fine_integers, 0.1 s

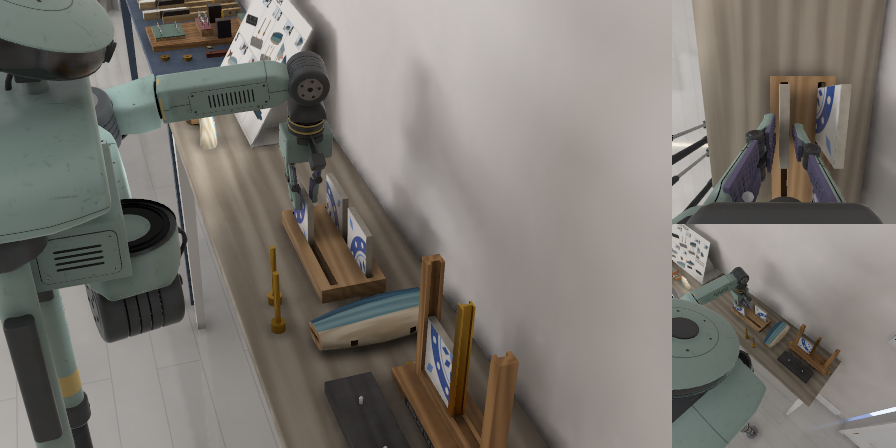R 559 365 107, 0 15 -99, 100 0 0, 22. Base. Camera 209 -955 916, 25 80 -54, 95 -30 0
55922,36548,10694,-21373,-21461,-1656,2152,0,0,0

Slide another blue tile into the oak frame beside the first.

55940,37276,11094,-22023,-22109,-264,2166,-25,24,1
